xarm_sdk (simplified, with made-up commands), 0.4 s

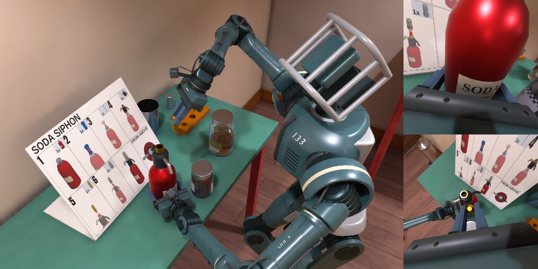R 473 -74 1164, 54 19 -82, 34 -94 0, 17. L 531 -41 880, 45 -88 -17, -89 -46 0, 93. Base. Camera 425 846 1914, -3 -75 -66, -100 4 0
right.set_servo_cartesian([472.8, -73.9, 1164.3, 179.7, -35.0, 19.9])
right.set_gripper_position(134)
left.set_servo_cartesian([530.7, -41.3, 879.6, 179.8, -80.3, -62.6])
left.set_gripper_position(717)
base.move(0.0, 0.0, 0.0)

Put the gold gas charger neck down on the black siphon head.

right.set_servo_cartesian([489.2, -46.1, 1155.4, 179.6, -35.3, 22.9])
right.set_gripper_position(68)
left.set_servo_cartesian([530.6, -41.2, 879.3, 179.5, -80.1, -62.3])
left.set_gripper_position(587)
base.move(-0.1, -0.1, 0.0)
